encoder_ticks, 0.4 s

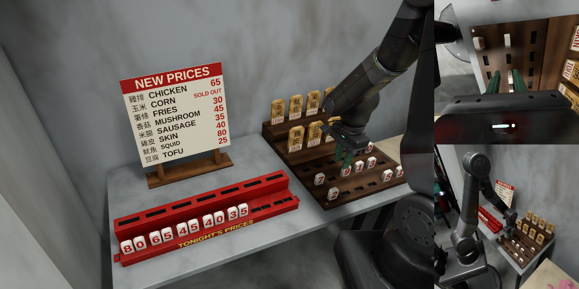R joints -19 30 115 1 35 -92, 400 51 70, -1 1 -100, 93 36 0, 28. Torso joints 490. Base. Camera -294 399 685, 79 5 -61, 3 -100 -5
1830,2391,3354,2057,2449,996,28,490,0,0,2048

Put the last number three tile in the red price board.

2000,2441,3287,2047,2465,834,28,490,0,0,2048
